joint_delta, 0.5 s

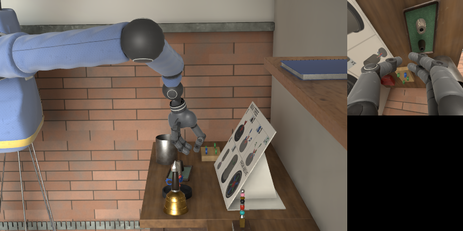R joints 102 34 -113 116 -55 -12 17, 748 -50 102, 29 23 -93, -85 51 -14, 14, tips 0 -19 176, 15 18 178, -15 17 178. Torso joints 686. Base. Camera 496 -1908 721, 10 96 -25, 99 -10 -1

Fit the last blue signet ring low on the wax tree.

R417466593376559584769499t500500500i500500500m500500500 B500500500
